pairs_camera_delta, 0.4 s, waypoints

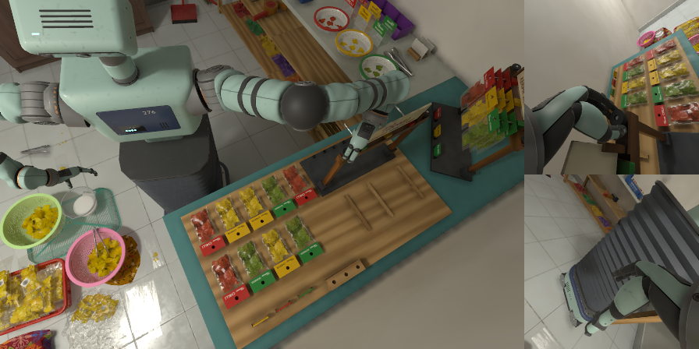R -734 21 1060, -4 42 91, 77 -56 30, 81, tips 13 -10 103, 18 89 104, 3 90 105. L 258 -66 772, -5 41 91, 41 -82 39, 24, tips 13 -22 104, 18 -60 106, 3 -56 105. Base. Camera 1749, 4 -41 -91

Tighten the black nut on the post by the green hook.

R: position x=-1 y=+0 z=+0 rotation rx=+0.0 ry=+0.1 rz=+0.0 | L: position x=-1 y=-1 z=+1 rotation rx=+2.3 ry=-20.2 rz=-45.5 grip=+6 thumb thumb_x=+1 thumb_y=+3 thumb_z=+0 index index_x=-1 index_y=-3 index_z=+0 middle middle_x=+0 middle_y=-4 middle_z=+0 | base forward=+0 left=+0 turn_left=+0.0
